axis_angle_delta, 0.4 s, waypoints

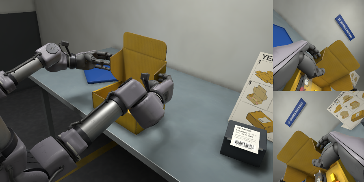R 584 -120 994, 42 90 -10, 91 -42 -3, 45, tips 15 21 124, 24 81 124, 5 81 124, -13 73 122, -34 73 109. L 583 113 994, 42 -90 -10, -90 -43 2, 44, tips 15 -20 124, 23 -78 125, 5 -79 124, -13 -72 122, -33 -72 110. Base. Camera 30 -562 1317, 65 60 -47, 69 -72 4

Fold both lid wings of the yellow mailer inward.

right position: -0.4 1.3 0.1; rotation: 0.04 -0.04 1.00 8.9; gripper: 4.1; thumb: 0.0 0.0 0.0; index: -0.1 -0.5 0.1; middle: 0.0 -0.8 0.1; ring: 0.0 0.0 0.0; little: 0.0 0.1 0.0
left position: -0.3 -1.4 0.0; rotation: 0.00 0.00 -1.00 8.8; gripper: 3.6; thumb: 0.0 -0.1 0.1; index: -0.1 0.8 0.1; middle: 0.0 0.6 0.1; ring: 0.0 -0.1 0.0; little: -0.1 -0.2 0.0
base: 0.0 0.0 0.0
